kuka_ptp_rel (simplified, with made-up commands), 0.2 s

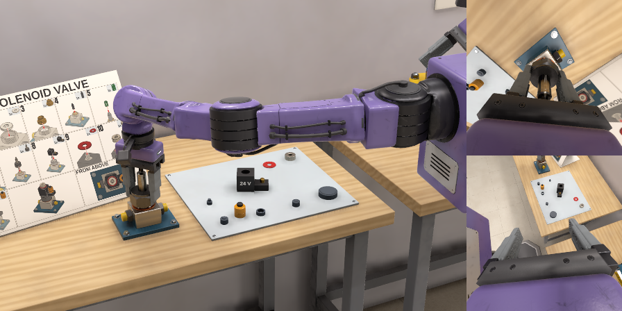R joints 132 51 78 144 96 43 -1, 304 28 1173, 19 72 -67, 98 -13 14, 94. L joints 90 82 76 66 68 92 94, 447 650 923, 0 0 -100, 67 74 0, 51. Torso joints 792. Base. Camera -1035 912 1782, 85 -27 -46, -31 -95 -2

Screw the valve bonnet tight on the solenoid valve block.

L: PTP_REL {A1 1.12, A2 -0.09, A3 -1.39, A4 -0.08, A5 0.41, A6 -0.16, A7 -22.93}
L: GRIP(44.7)
